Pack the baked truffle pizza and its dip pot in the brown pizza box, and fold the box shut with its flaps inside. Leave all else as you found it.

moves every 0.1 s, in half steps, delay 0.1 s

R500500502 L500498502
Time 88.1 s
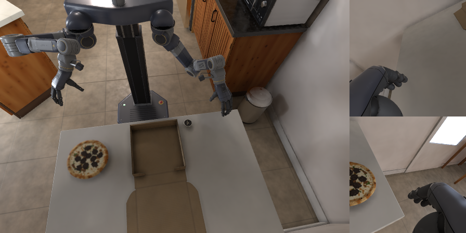C560 R375691383509599489433498426096t515488623i521606624m504606625r487607622l472604602e315655430 L561715387496599485450511586096t515512623i521394624m504394625r487393622l472396602e533724467

R500496502 L500496502
R498488502e500490500 L498488502e500490500
R498478502e500478500 L498478502e498478500
R498468502e500468500 L500466502e498468500
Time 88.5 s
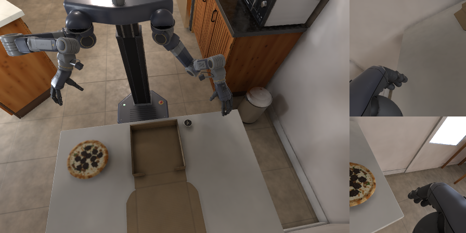C560 R375689383509599489433498426096t515488623i521606624m504606625r487607622l472604602e315654430 L561713387496599485450511586096t515512623i521394624m504394625r487393622l472396602e534723466

R500460504e500460498 L500458502e500460498
R500450504e502454498 L498450502e504454498
R500446502e502454498 L498446502e506452496
R500452502e502456498 L500452502e504456498
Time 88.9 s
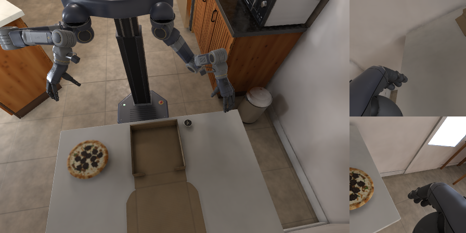C560 R375680383509599489433498426096t515488623i521606624m504606625r487607622l472604602e315646430 L561703387496599486450510586096t515512623i521394624m504394625r487393622l472396602e534714466

R500458502e500460500 L500458502e500460500
R498458502e500460500 L500460502e500460500
R498460502e500462500 L500460502e498460500
R498460502e500460500 L500458502e498460500
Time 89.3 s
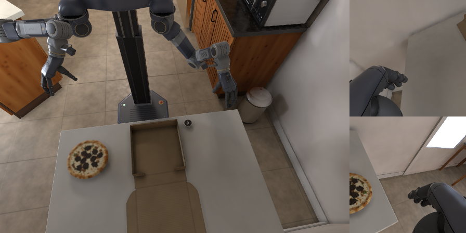C560 R375670383509599489433498426096t515488623i521606624m504606625r487607622l472604602e315636430 L561694387496599485450510586096t515512623i521394624m504394625r487393622l472396602e535705466

R500458502e500458500 L498458502e500458500
R500456502e500458500 L498456502e502458500
R500460502e500460498 L500458502e500460500
R500460502e500460500 L500460502e498460500
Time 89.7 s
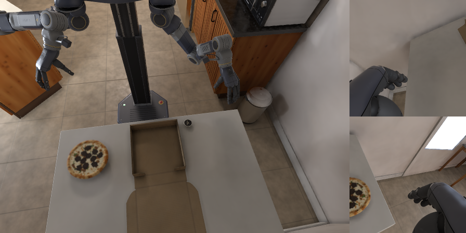C560 R375661383509599489433498426096t515488623i521606624m504606625r487607622l472604602e315627430 L561684387496599485450511586096t515512623i521394624m504394625r487393622l472396602e535695466

R498460502e500460500 L498460502e498460500
R498456502e500458500 L498456502e500458498
R498458504e500460500 L500458502e500458498
R500458504e500460498 L500456502e500458500
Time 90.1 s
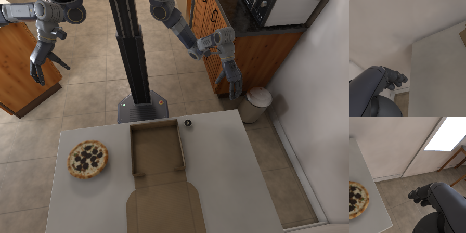C560 R375652383509599489433498426096t515488623i521606624m504606625r487607622l472604602e315618430 L561675387496599485450511586096t515512623i521394624m504394625r487393622l472396602e534686466

R500458502e500458498 L500456502e500458500
R500456502e500456500 L498456502e500458500
R498460502e500460500 L498460502e498460500
R498468502e500464500 L500468504e494464504
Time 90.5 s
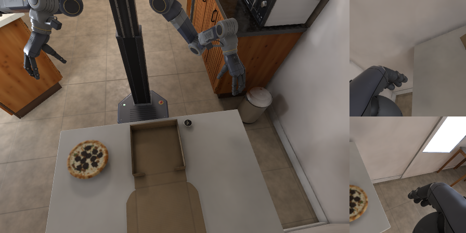C560 R375642383509599489433498426096t515488623i521606624m504606625r487607622l472604602e315609430 L561666387496599485450511586096t515512623i521394624m504394625r487393622l472396602e534677466

R500480504e500474500 L500480504e494476504
R500490504 L498490502e496490500
hold
hold
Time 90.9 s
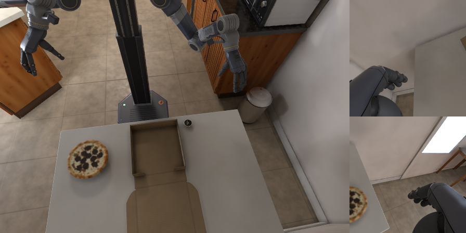C560 R375639383509599489433498426096t515488623i521606624m504606625r487607622l472604602e315603430 L561663387496599485450510586096t515512623i521394624m504394625r487393622l472396602e533672467

L500498502
R498498502
hold
Re502520490
Re506538480
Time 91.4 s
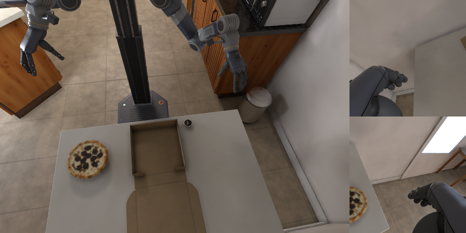C560 R375639383509599489433498426096t515488623i521606624m504606625r487607622l472604602e315603430 L561663387496599485450510586096t515512623i521394624m504394625r487393622l472396602e533672467

Re506544478
hold
hold
hold
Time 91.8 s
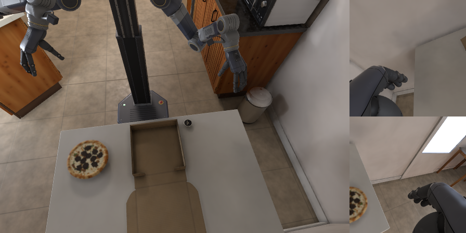C560 R375639383509599489433498426096t515488623i521606624m504606625r487607622l472604602e316610426 L561663387496599485450510586096t515512623i521394624m504394625r487393622l472396602e533672467

hold
B505503501
B515509503
B527515504
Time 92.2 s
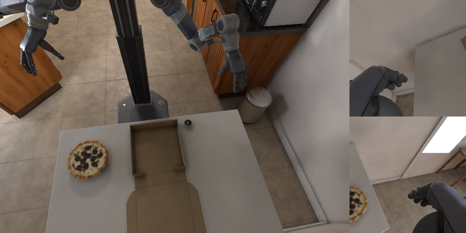C560 R375639383509599489433498426096t515488623i521606624m504606625r487607622l472604602e316610426 L561662387496599485450511586096t515512623i521394624m504394625r487393622l472396602e534672466

B537520506
B544525507
B548528508
B549528508
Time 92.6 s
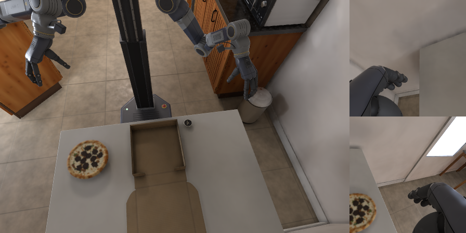C560 R387639368510599489434498425096t515488623i521606624m504606625r487607622l472604602e327610409 L573662375496599485448511585096t515512623i521394624m504394625r487393622l472396602e544672454

B548527508
B544525507
B537521506
B528516505
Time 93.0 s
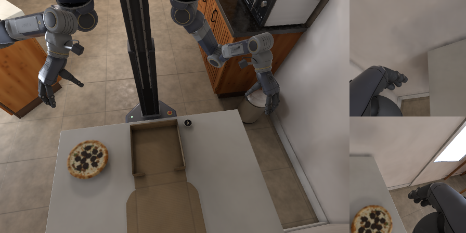C560 R405639346509599489436498423096t515488623i521606624m504606625r487607622l472604602e343610388 L590663358496599485446510584096t515512623i521394624m504394625r487393622l472396602e559672437

B517510503
hold
hold
hold
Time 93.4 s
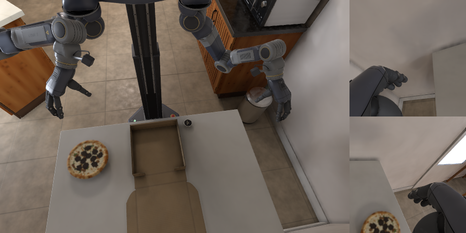C560 R413639338509599490437498422096t515488623i521606624m504606625r487607622l472604602e350610379 L598663351496599486446510583096t515512623i521394624m504394625r487393622l472396602e565672431

hold
hold
hold
hold
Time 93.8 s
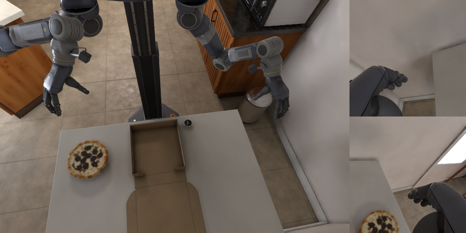C560 R411639340510599489437498423096t515488623i521606624m504606625r487607622l472604602e350610379 L596662353497599485446511583096t515512623i521394624m504394625r487393622l472396602e565672431

hold
hold
hold
L498498502
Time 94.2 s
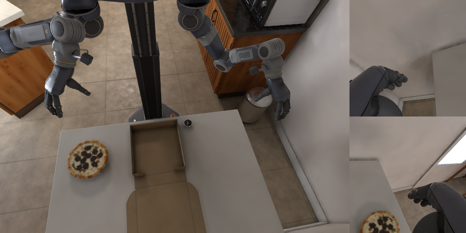C560 R412639339510599489437498422096t515488623i521606624m504606625r487607622l472604602e350610379 L597663352496599485446510583096t515512623i521394624m504394625r487393622l472396602e565672431

Le489508482
Le477514467
Le475514463
Le475512465
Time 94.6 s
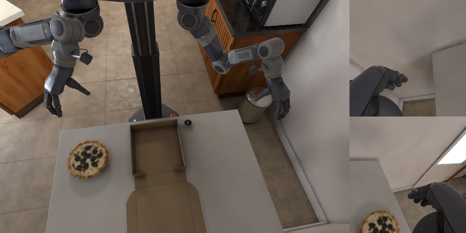C560 R411639339510599489437498423096t515488623i521606624m504606625r487607622l472604602e350610379 L597662352496599485446511583096t515512623i521394624m504394625r487393622l472396602e563673427

Le475510465
hold
hold
hold
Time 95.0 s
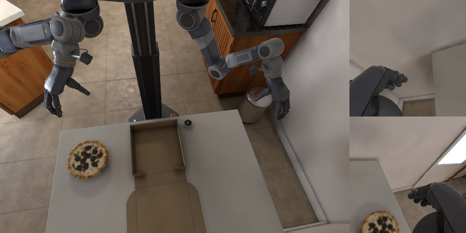C560 R411639339510599489437498423096t515488623i521606624m504606625r487607622l472604602e350610379 L597663352496599485446510583096t515512623i521394624m504394625r487393622l472396602e558675421

hold
R502498502500500498500
R506498500498498496500
R512496498496498490500e504520494
R520492497495498486500e506528488 Le496500494
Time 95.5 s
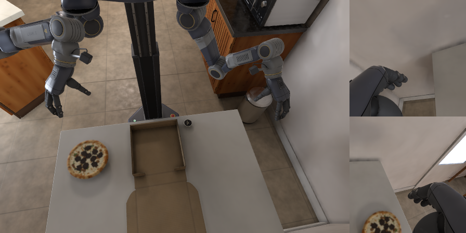C560 R413639338512599489437499422096t515488623i521606624m504606625r487607622l472604602e350611379 L597662352497599485446510583096t515512623i521394624m504394625r487393622l472396602e558675421

R526488493495496482500e510530486
R530486491493496478500e510540486
R534484491493496472500e512550486
R538480491493496468500e519558483
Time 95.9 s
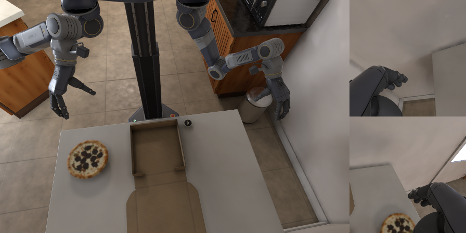C560 R419636336527595485440505420096t515488623i521606624m504606625r487607622l472604602e352618376 L597662352497599485446510583096t515512623i521394624m504394625r487393622l472396602e558675420

R536476491491498464500e523564485
R534472489491500460500e526568487
R532470489492500456500e530576491
R526470487494502452500e538582493
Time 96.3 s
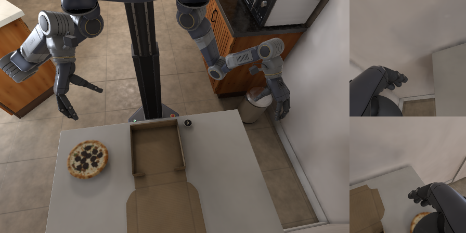C560 R429630333553582480444517419096t515488623i521606624m504606625r487607622l472604602e356631373 L597662352497599485446510583096t515512623i521394624m504394625r487393622l472396602e558675420

R518470487496506450500e544584498
R511472484498508448500e550584502
R501478482498510448500e556586510
R491486482502514446500e561586516
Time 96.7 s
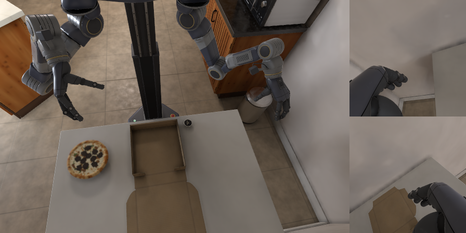C560 R433623329579555475450535421096t515488623i521606624m504606625r487607622l472604602e366649373 L597663352497599485446510583096t515512623i521394624m504394625r487393622l472396602e558675420

R479494481506518446500e565582524
R469506479510520446500e569578532
R461520479512524448500e571574541
R455536480516526451500e572570549
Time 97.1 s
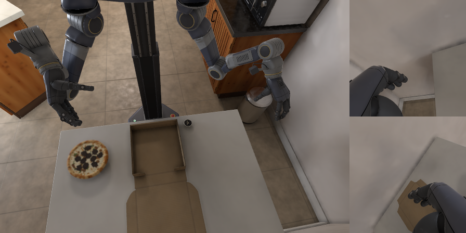C560 R429621324591521465459558430096t515488623i521606624m504606625r487607622l472604602e380667378 L597662352497599485446510583096t515512623i521394624m504394625r487393622l472396602e558675420

R449552484518528455500e570562555
R444568490521530459500e568556562
R440582498525532461500e566546566
R440592506527534465500e561538572
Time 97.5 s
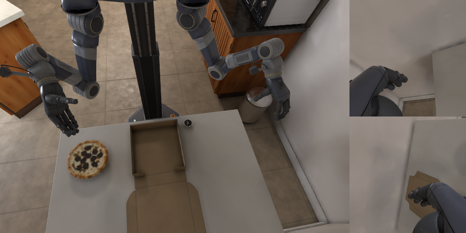C560 R417633320585498447470580448096t515488623i521606624m504606625r487607622l472604602e395682390 L597662352497599485446510583096t515512623i521394624m504394625r487393622l472396602e558675420

R439602516529534471500e555530576
R441608526531532475500e551524576
R443612538533532479500e545516576
R444612548533532483500e539510577
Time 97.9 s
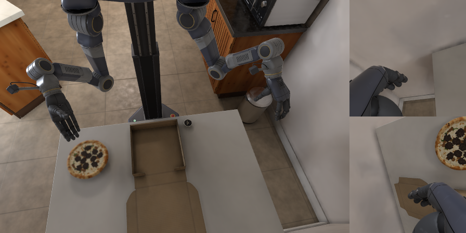C560 R403656323567495426479595475096t515488623i521606624m504606625r487607622l472604602e408689407 L597662352497599485446510583096t515512623i521394624m504394625r487393622l472396602e558675420

R448608558532530487500e533506575
R450602564532528491500
R452592568530526495500
R455582570528524497500e518492563
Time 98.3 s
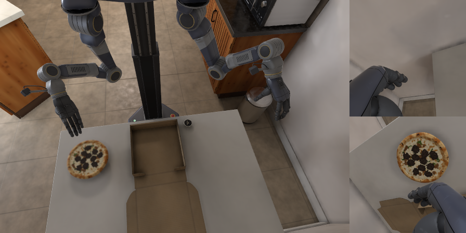C560 R391680335549510413485599503096t515488623i521606624m504606625r487607622l472604602e416690424 L597662352496599485446510583096t515512623i521394624m504394625r487393622l472396602e558675420

R459572571526522499500e512490558
R462562569524518501500e508490550
R466552565522516501500e506490542
R470540557518514501500e505490536
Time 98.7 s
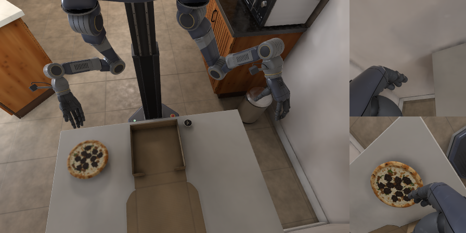C560 R382696350536526410488596524096t515488623i521606624m504606625r487607622l472604602e419688437 L597663352496599485446510583096t515512623i521394624m504394625r487393622l472396602e558675420

R474532547514512502500e503490528
R481524537512508502500e503492522
R487516528508506502500e501494514
R491508516e502496508
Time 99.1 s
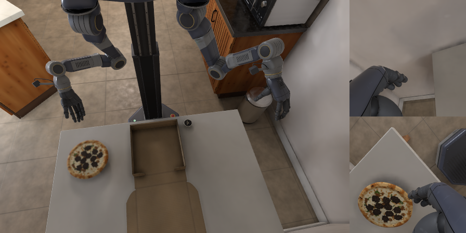C560 R377703360528536411489593534096t515488623i521606624m504606625r487607622l472604602e420686444 L597662352496599485446510583096t515512623i521394624m504394625r487393622l472396602e558675420

R496502508502500500500e498500502
hold
hold
hold
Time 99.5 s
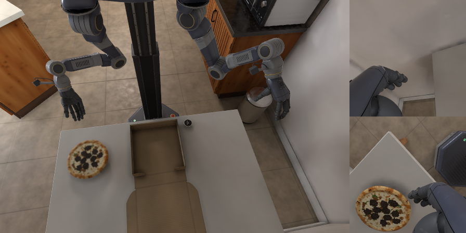C560 R376704361528538411489593536096t515488623i521606624m504606625r487607622l472604602e420686445 L597663352496599485446510583096t515512623i521394624m504394625r487393622l472396602e558675420

hold
hold
R498498502
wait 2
R498500502
hold
R498502502t500504501i500496501m500496500r500496500l500497502 L496500502500498500500t500496501i500504501m500504500r500504500l500503502
R498506502t500512501i500488501m500488500r500488500l500491505 L490512504496492498500t500489501i500511501m500511500r500511500l500508504
R498512502t500511501i500487501m500488500r500488500 L478528505492482496500t500491502i500504501m500503500r500506500l500504502
